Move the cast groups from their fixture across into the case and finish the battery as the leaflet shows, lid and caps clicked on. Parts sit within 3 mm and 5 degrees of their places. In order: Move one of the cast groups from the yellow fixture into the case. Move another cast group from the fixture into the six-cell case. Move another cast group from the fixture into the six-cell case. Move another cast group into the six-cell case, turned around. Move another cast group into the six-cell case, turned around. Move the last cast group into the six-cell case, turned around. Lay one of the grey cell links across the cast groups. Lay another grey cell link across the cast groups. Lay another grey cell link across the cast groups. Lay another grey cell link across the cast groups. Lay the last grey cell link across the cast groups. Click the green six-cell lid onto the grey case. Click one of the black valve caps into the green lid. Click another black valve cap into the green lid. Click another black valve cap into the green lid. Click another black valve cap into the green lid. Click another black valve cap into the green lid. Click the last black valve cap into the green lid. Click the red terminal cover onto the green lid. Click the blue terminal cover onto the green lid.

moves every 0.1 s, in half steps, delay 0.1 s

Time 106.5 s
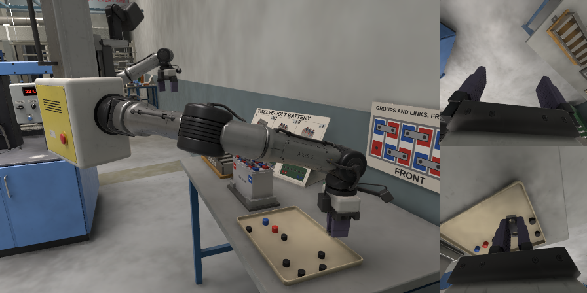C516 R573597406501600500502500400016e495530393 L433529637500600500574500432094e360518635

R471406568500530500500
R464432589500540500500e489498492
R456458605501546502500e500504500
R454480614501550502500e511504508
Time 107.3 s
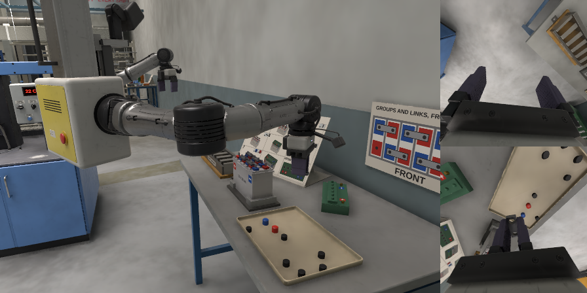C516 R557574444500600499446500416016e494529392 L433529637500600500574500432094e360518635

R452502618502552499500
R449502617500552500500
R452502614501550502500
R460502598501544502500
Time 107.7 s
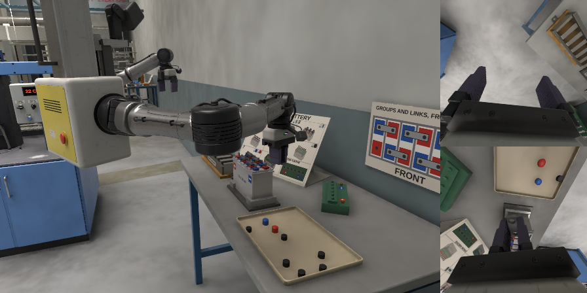C516 R545574472501600499415500447016e505532404 L433529637500600500574500432094e360518635

R469504576501536502500
R480514546502522499500
R490522521500510500500
R496516506
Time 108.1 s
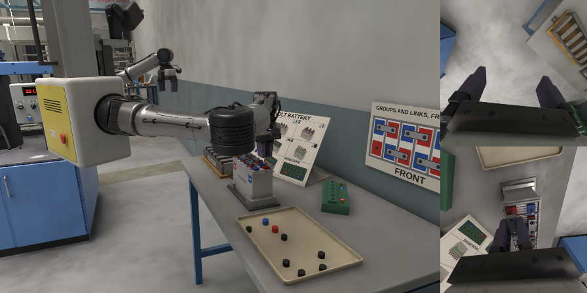C516 R540575486500600500406500467016e510534410 L434529637500600500574500432094e360518635

R501506502
hold
hold
hold
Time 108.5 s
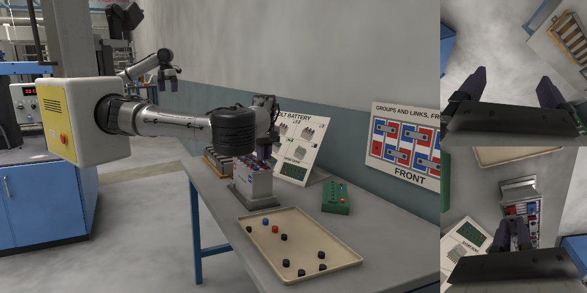C516 R540578487500600500405500468016e511535411 L433529637500600500574500432094e360518635

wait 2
R500504500
R500512500500502500500
R500516500
R500518500
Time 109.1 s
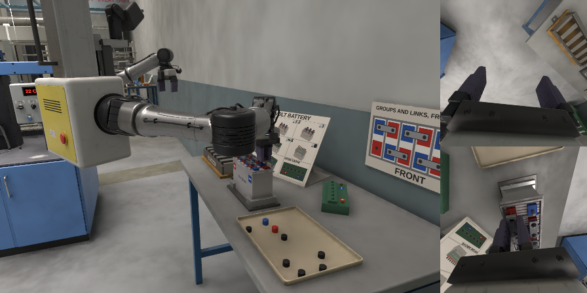C516 R540580487500600500405500469016e511535411 L433529637500600500574500432094e360518635

R500518500
R500518500
hold
hold
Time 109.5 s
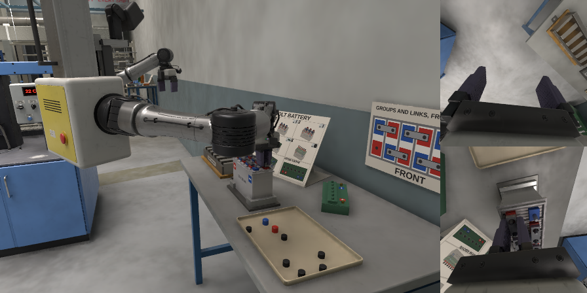C516 R540583487500600500405500469016e511535411 L433529637500600500574500432094e360518635

hold
R500502500500500500515
R500502500500500500508
hold
R500500500
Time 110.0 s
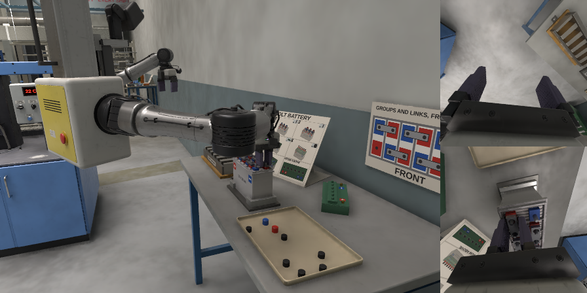C516 R540583487500600500405500469027e511535411 L433529637500600500574500432094e360518635

R500490500
R500474500
R504464500500494500540
R513460500500484500540
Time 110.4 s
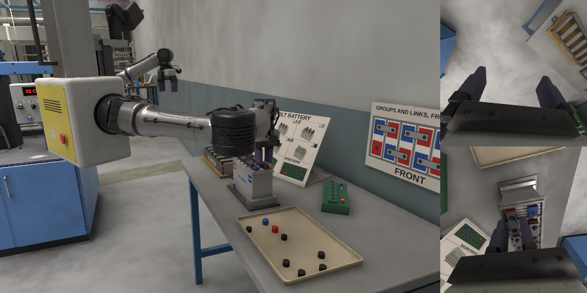C516 R540580487500600500405500468024e511535411 L433529637500600500574500432094e360518635

R529470499500468500540
R548484498500446500540
R564496499500428500540
R572500497500418500540
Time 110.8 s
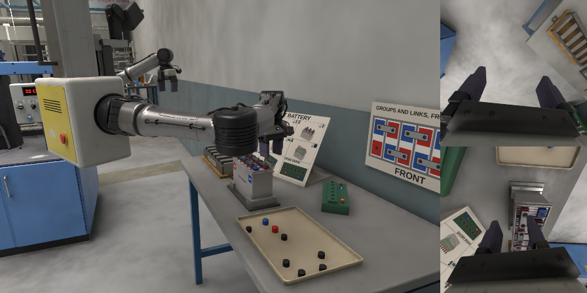C516 R548574487500600500419500441051e512535413 L433529637500600500574500432094e360518635

R577500497500414500538
R579500497499412498500
R577500497499412498500e520502535
R577500497500412500500e520500539
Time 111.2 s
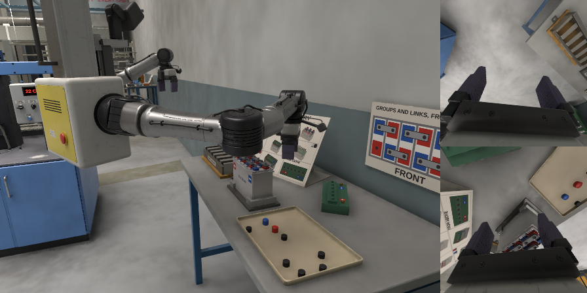C516 R564574486500600500471500404087e516537419 L433529637500600500574500432094e360518635

R579500497500412500500e519502542
R577500497499412498500
R577500497501412497500
R579500497501412497500
